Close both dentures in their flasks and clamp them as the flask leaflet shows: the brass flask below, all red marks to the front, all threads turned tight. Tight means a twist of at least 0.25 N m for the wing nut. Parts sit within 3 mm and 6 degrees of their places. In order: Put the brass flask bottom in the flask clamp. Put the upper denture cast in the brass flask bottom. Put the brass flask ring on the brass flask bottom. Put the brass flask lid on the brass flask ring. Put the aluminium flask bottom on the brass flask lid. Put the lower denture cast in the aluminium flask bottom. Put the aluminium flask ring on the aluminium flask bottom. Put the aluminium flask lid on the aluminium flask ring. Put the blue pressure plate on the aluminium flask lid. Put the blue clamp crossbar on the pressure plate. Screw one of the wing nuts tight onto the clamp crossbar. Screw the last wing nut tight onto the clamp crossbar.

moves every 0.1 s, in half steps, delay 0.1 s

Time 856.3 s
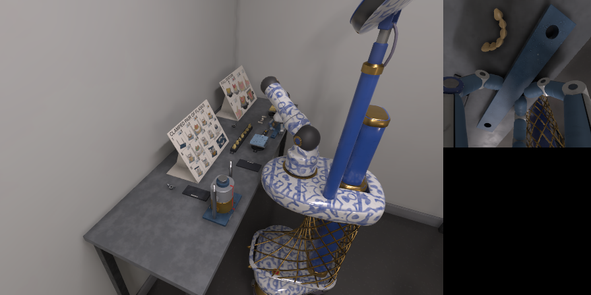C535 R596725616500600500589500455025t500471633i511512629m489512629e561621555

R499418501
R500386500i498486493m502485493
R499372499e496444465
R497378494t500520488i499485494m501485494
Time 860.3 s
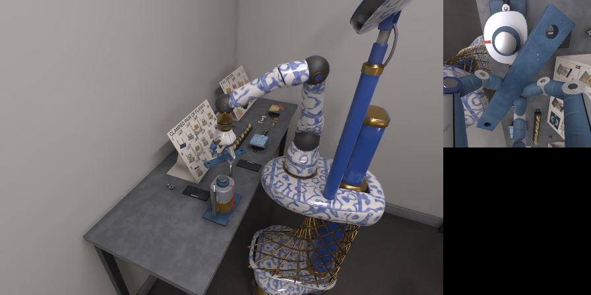C535 R503664463500600501440499580025t500471632i512512630m488512630e579570464

R486496441497430500500
R489506455499446499500t500521485i502484496m498484495
R494516475500468500500
R499522490499486501500
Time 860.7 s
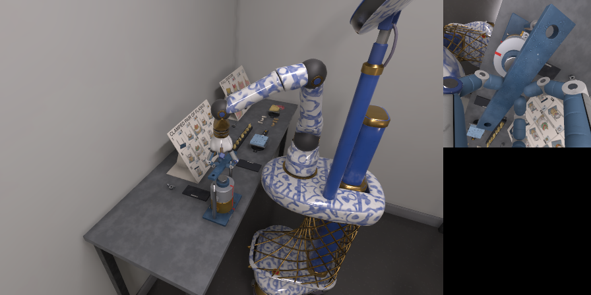C535 R500665452501600501411500545025t500471632i512512630m488512630e576572460

R501514499t500519491i490489489m510489489
hold
hold
hold
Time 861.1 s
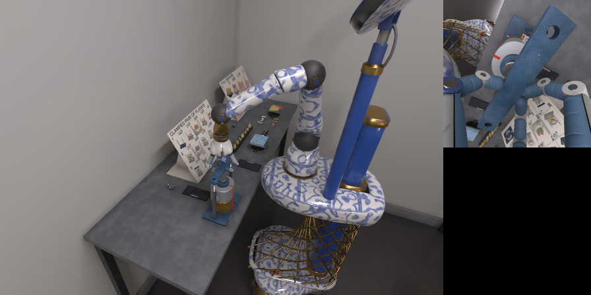C535 R500668451500600500409500542025t500472632i510513629m490513629e575573459

R500502500503500506500e508498494
R500506500503500511500i494488492m506488492
R501504501503500508500
R500500503501500504500
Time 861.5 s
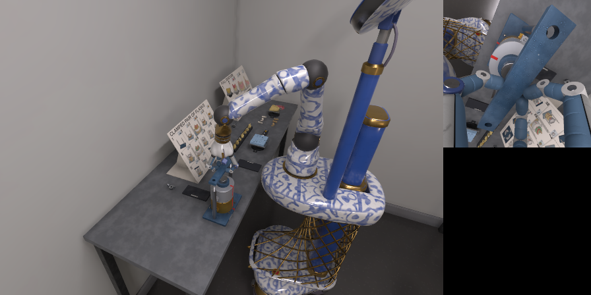C535 R500669451495600502409495542024t500472633i509513628m491513628e576572459

hold
R501496499
R503496500t500519489i495487492m505487492
R503500500
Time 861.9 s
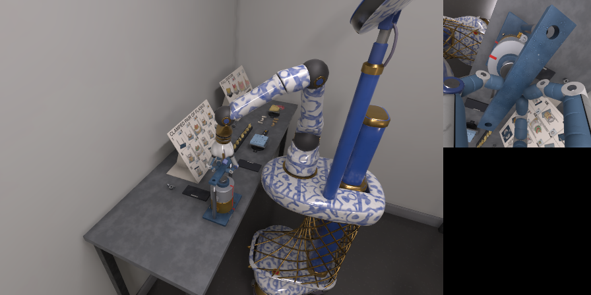C535 R500669452494600502409494542024t500472633i509513629m491513628e577572459

R503506500
R503508500
R500508500i496487493m504487493
R500506500
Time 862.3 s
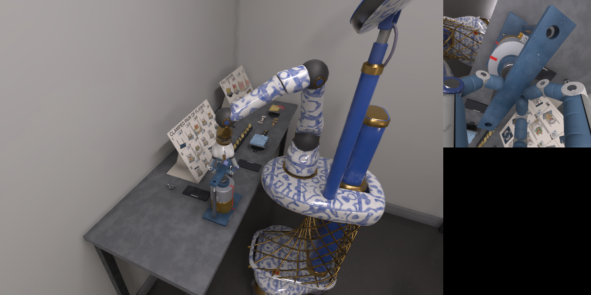C535 R500671452494600502409494542023t500472633i509513629m491513628e577572459

R500506500
R501508501
R501508501
R500508500
